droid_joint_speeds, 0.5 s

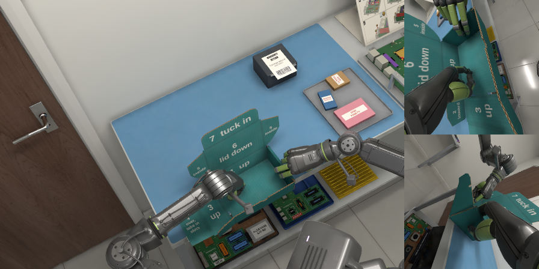R joints 68 46 -73 97 121 -43 -83, 502 -53 887, 37 44 -82, -26 90 36, 4, tips 13 46 122, 23 63 125, 4 66 126, -10 43 56, -22 42 51. L joints 85 45 -84 114 70 -76 15, 461 147 883, 1 34 -94, -64 73 25, 0, tips 33 -78 95, 29 -109 122, 6 -40 64, -10 -37 59, -22 -37 55. Torso joints 335. Base. Camera -195 181 2231, 56 -1 -83, -20 -97 -13

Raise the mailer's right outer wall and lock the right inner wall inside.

[0.19, -0.01, -0.19, 0.06, -0.21, 0.03, 0.18, 0.99, -0.001, -0.004, 0.004, 0.000, 0.000, 0.000, 0.000, 0.000, 0.000, 0.000, 0.000, 0.000, 0.000, 0.000, 0.000, 0.00, 0.00, 0.00, 0.00, 0.01, 0.00, 0.00, 1.00, 0.000, 0.000, 0.000, 0.000, 0.000, 0.000, 0.000, 0.000, 0.000, 0.000, 0.000, 0.000, 0.000, 0.000, 0.000, -0.003, 0.000, 0.000, 0.000]
